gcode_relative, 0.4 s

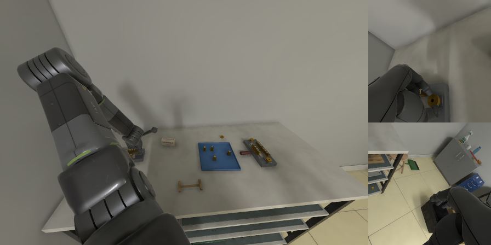R 319 -387 312, 1 0 -100, 100 0 1, 96, tips 15 -12 123, 21 106 124, 4 106 125, -13 107 122, -28 104 102. L 120 655 48, 0 0 -100, -3 -100 0, 10, tips 16 -29 124, 15 -63 125, 6 -45 63, -10 -43 56, -22 -42 51. Base. Head 56 32. Camera 53 75 576, 47 70 -54, 82 -57 -2

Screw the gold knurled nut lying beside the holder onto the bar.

T2 G91 G1 X1.0 Y0.8 Z2.9 A0.3 B-0.4 C7.3 S10.7
T2 M100 (thumb) 1.6 8.1 1.9
T2 M100 (index) -1.0 -9.6 2.5
T2 M100 (ring) 0.1 -1.0 -1.1
